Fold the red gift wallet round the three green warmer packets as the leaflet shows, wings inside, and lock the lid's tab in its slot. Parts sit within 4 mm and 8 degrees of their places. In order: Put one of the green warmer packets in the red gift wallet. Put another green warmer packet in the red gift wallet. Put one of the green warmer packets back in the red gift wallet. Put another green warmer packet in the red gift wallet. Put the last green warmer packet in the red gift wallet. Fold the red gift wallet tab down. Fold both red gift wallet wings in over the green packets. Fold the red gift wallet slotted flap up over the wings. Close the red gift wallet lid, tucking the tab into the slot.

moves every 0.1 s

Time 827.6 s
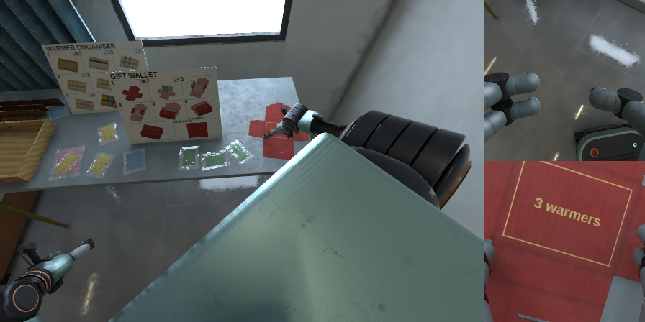C561 R543688394496591541597494522126t500425645i512574647m488574647e590605311 L382657266470582549586500551040t500529630i512472631m488472631e444630175

R500497510496504500500
R500497510496504500500
R500497510496504500500
R500497510496503501500
R501498510496503500500
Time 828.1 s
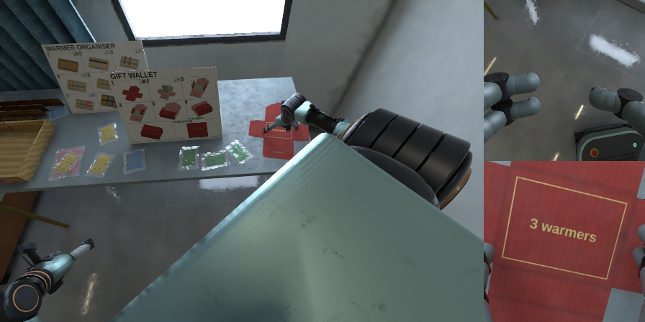C561 R543687399498594534599496516126t500425645i512574647m488574647e584607316 L382657266470582549586500551040t500529630i512472631m488472631e444630175

R501497510496503500500
R500497510496503500500
R500497509496503500500
R500498505
hold
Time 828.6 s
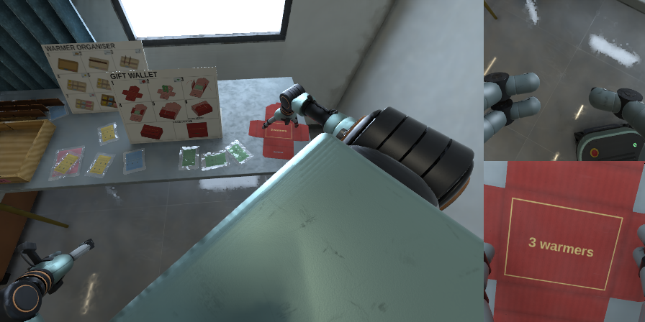C561 R543687404499596528599497512126t500425645i512574647m488574647e578608320 L382657266470582549586500551040t500529630i512472631m488472631e444630175

hold
hold
hold
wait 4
R500499499
R500502499
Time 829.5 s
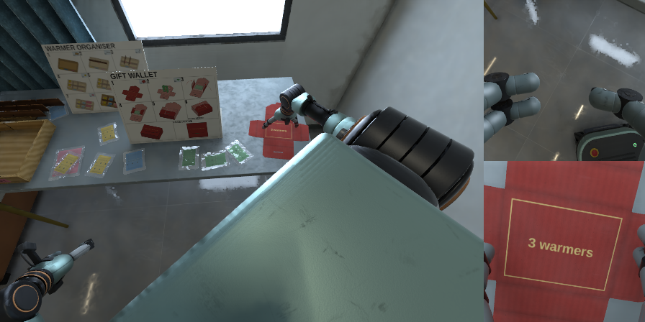C561 R543687404500596528599497512126t500425645i512574647m488574647e578608320 L382657266470582549586500551040t500529630i512472631m488472631e444630175

R500505499
R500507499
R500507499
R500507498
R499506498
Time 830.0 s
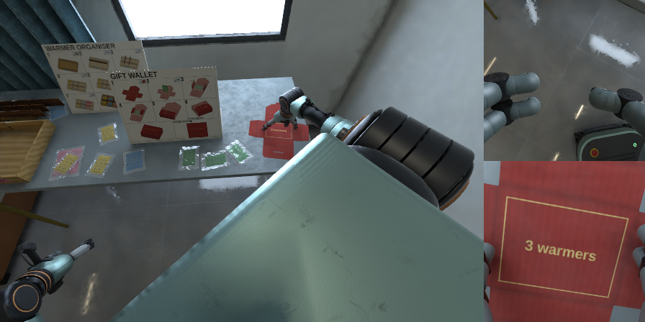C561 R543691404500596528599497512126t500425645i512574647m488574647e576610320 L382657266470582549586500551040t500529630i512472631m488472631e444630175

R500503499
hold
hold
Rt500501501
R500501499500501500500
hold
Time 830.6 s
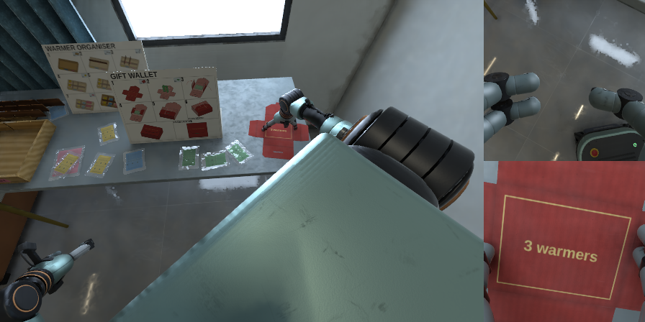C560 R543691404499596528599498511126t500425645i512574647m488574647e575610320 L382657266470582549586500551040t500529630i512472631m488472631e444630175

R500501499500500501500
R500501498500498500500t500502500
R499501498500497500500t500501500
R498501497500494500500
R497501495500492500500m500498500
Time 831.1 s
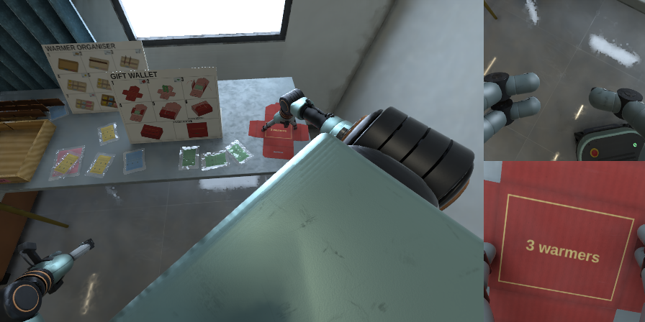C560 R542691404497596528599498516126t500426646i512574647m488575646e576610320 L382657266470582549586500551040t500529630i512472631m488472631e444630175

R496501494500489500500m500497501
R495501493500488500500
R494501493500487500500
R493501493500486500500m500496502
R493501493500486500500
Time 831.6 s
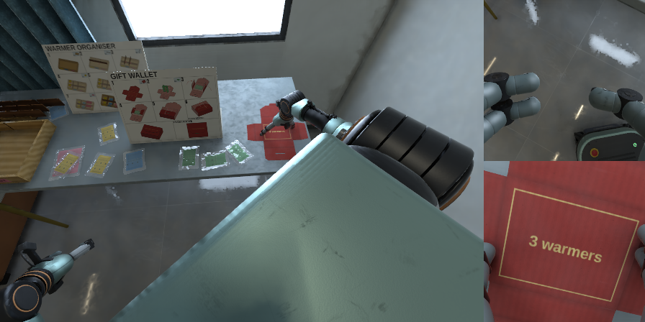C560 R539691402491596527593499536126t500425646i512574647m488575646e578610319 L382657266470582549586500551040t500529630i512472631m488472631e444630175

R494501493500486500500m500495502
R495501493499488500500
R496501494500490500500
R497501495500492500500m500495502
R498501496500494500500m500495502
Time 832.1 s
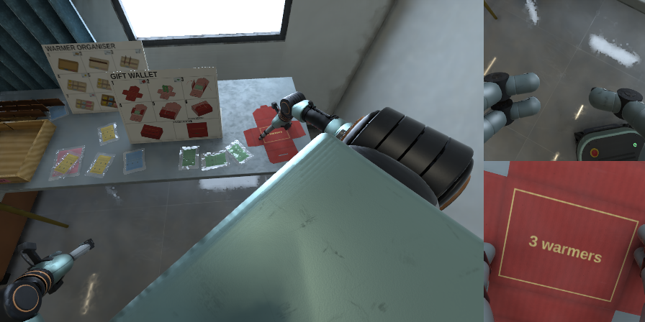C560 R536691399487596525585498553126t500425645i512574647m488575646e579610318 L382657266470582549586500551040t500529630i512472631m488472631e444630175

Rm500495502
Rm500495502
hold
Rm500494502
hold
R499501497499497500500
R498501496499495500500
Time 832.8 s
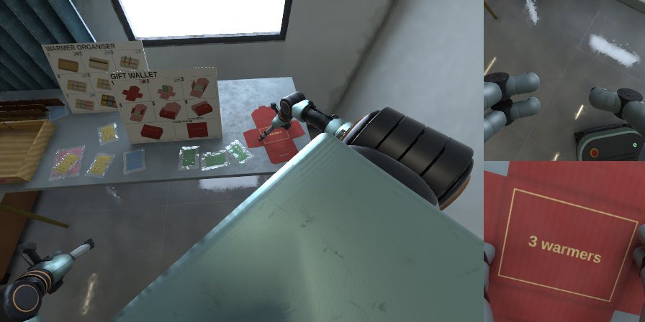C560 R536691399486596524582498557126t500425645i512574647m488574647e579610318 L382657266470582549586500551040t500529630i512472631m488472631e444630175

R497501496500494500500
R497501496500495500500
hold
hold
R500501498500499501500
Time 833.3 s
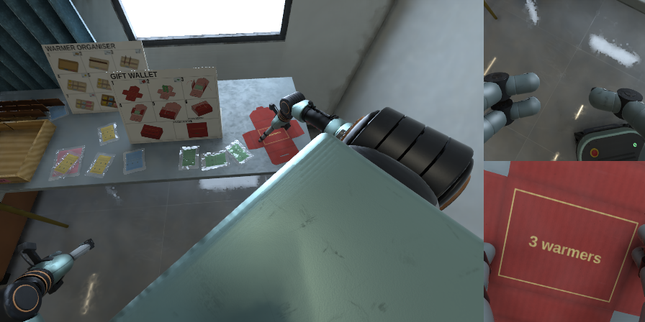C560 R535691398485596523579498561126t500425645i512574647m488573647e579610318 L382657266470582549586500551040t500529630i512472631m488472631e444630175

hold
hold
R500495498
R500488498t500505500i500496500m500494500
R499482499t500512500i500488500m500489499
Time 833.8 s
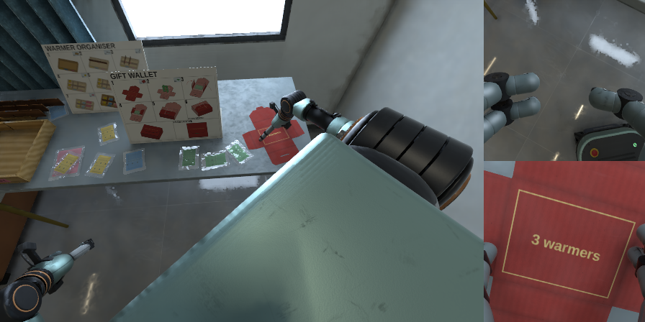C561 R535688398484596523579498561124t500428646i512571647m488567648e580608318 L382657266470582549586500551040t500529630i512472631m488472631e444630175

R499479498500499500500
R497479497500498500500t500510499i500490499m500491499
R494481496500496500500t500507500i500490500m500489500
R488487494499492500500t500506500i500489500m500488500
R482493492499489499500t500506500i500488500m500488500
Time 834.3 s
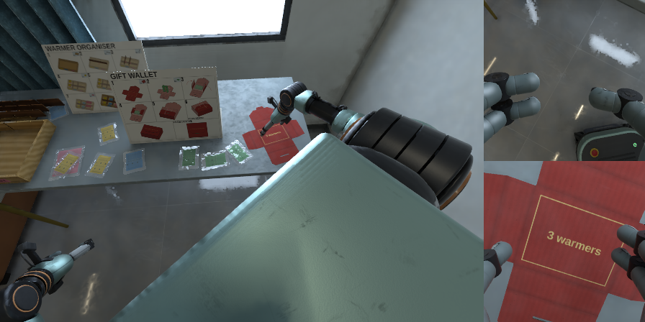C561 R531680396483596521573498568093t500443646i512554647m488551647e584604320 L382657266470582549586500551040t500529630i512472631m488472631e444630175

R478496491500487499500t500506500i500489500m500488496
R478498491500487499500t500507500i500489495m500488491
R478499491500487500500t500508499i500488490m500487485
R479500490500486500500t500509499i500487485m500489488
R479500490500486499500t500509495i500489488m500490492
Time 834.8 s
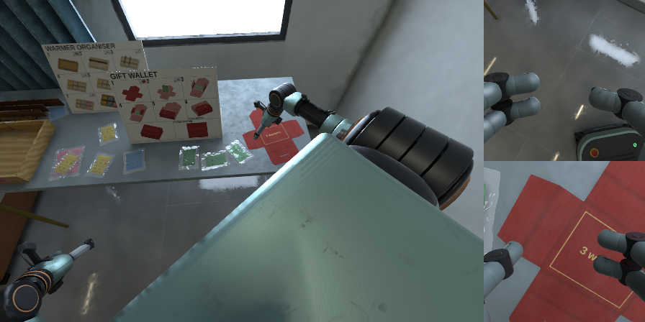C561 R520680391479596516555497584062t500454645i512534635m488531632e578609318 L382657266470582549586500551040t500529630i512472631m488472631e444630175

R479500490500487499500t500509492i500489493m500490497
R479500490499487499500t500510488i500490497m500491499
R478500490499486500500t500512488i500494499m500494500
R478499491500487500500t500510492i500495500m500495500
R479500490500487499500t500508496i500495500
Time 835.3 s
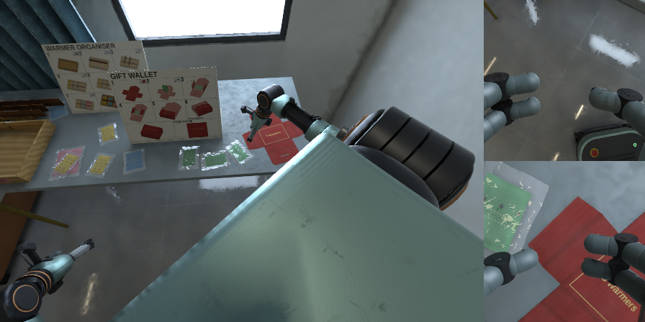C561 R508681387477597510533498594035t500470630i512523631m488521631e570615317 L382657266470582549586500551040t500529630i512472631m488472631e444630175

R478499490500486499500t500506499
R479500490500486499500t500505500
R478500491500487500500t500504500i500500499
R479500490499487500500t500508497i500496498m500495498
R479499491500487499500t500503500i500499500m500500499
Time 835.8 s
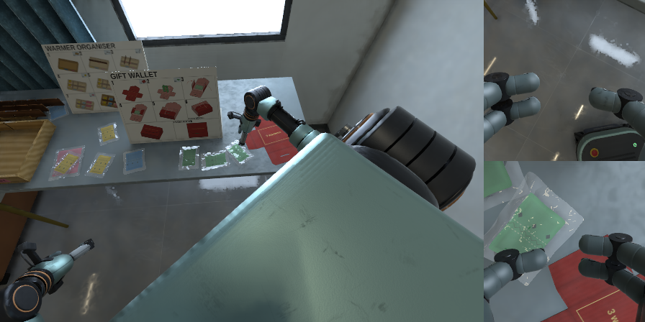C561 R497681382477597504509498600023t500479629i512519630m488518630e560620316 L382657266470582549586500551040t500529630i512472631m488472631e444630175

R478500490500487499500t500503498i500497499m500497498
R478500490500486499500t500500501i500501501m500502501
R478500490500486500500
R478500490500486500500i500502501
R479500491500487499500
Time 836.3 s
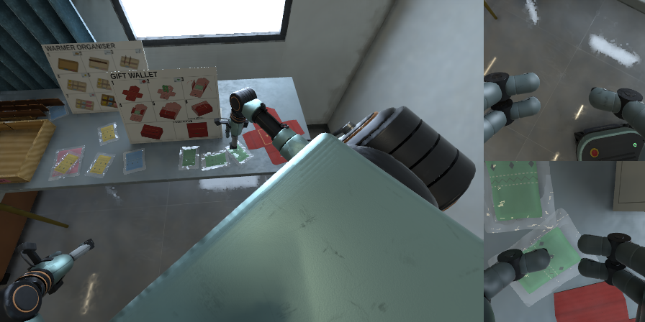C561 R485682377477597498484498599022t500479629i512519630m488519631e548623315 L382657266470582549586500551040t500529630i512472631m488472631e444630175

R479499491499487499500
R479499491499487499500
R480500491500487499500
R480500491500488500500
R482500492500489500500
